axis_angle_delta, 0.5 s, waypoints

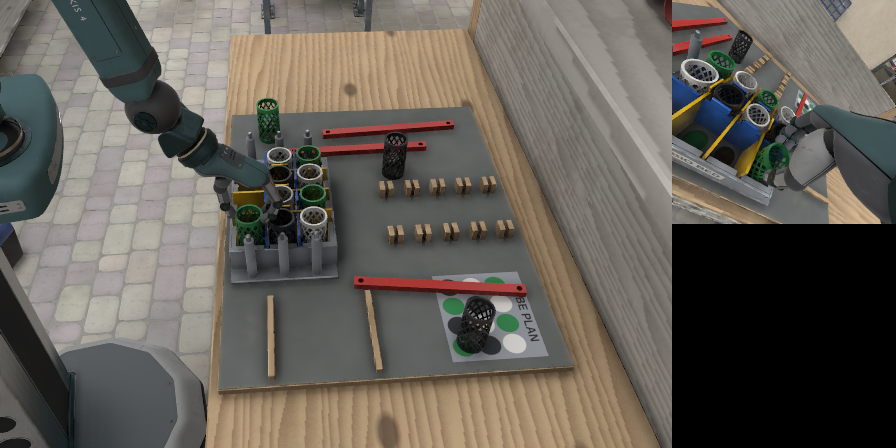R 438 -126 122, 1 -3 -100, 95 -31 2, 39, tips 14 18 124, 24 71 125, 7 73 125. Base. Camera 372 -868 843, 19 67 -71, 97 -26 2

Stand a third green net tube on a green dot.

position: 0.4 -0.6 2.5; rotation: 0.44 -0.12 -0.89 0.7; gripper: 7.2; thumb: 0.1 -1.4 0.0; index: 0.0 1.8 0.0; middle: 0.0 1.7 0.0
base: 0.0 0.0 0.0
